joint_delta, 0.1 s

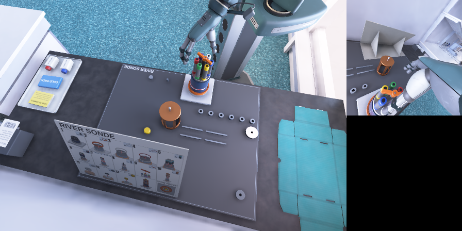R joints 70 3 130 9 17, 243 -426 266, 18 2 -98, 11 -99 0, 96, tips 15 -12 123, 23 105 124, 6 103 126. Torso joints 612. Base. Camera 621 -610 732, -35 7 -93, 25 97 -2

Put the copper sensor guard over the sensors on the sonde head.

R500497495508498500t500500500i500501500m500503500 B500500500
